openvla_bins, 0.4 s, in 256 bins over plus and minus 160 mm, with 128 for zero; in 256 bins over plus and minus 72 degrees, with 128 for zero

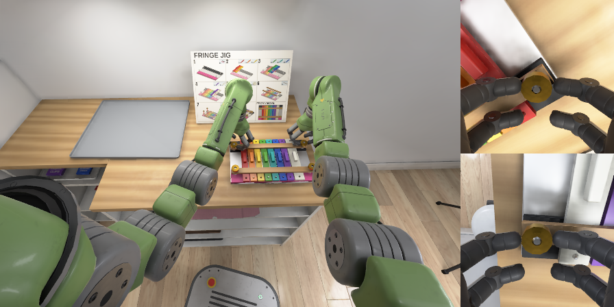R 297 -52 816, 0 59 81, -99 10 -7, 28, tips 19 -22 130, 18 22 131, -18 21 130, -18 -21 131. L 24 -42 810, 0 60 80, -83 -46 33, 28, tips 19 22 131, 18 -22 130, -18 -21 131, -18 21 130. Base. Camera 663, 0 -59 -81

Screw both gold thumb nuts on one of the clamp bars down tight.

128 129 127 128 128 128 56 128 128 128 128 128 128 128 128 128 128 128 128 128 128 128 128 128 128 56 128 128 128 128 128 128 128 128 128 128 128 128 128 128 128
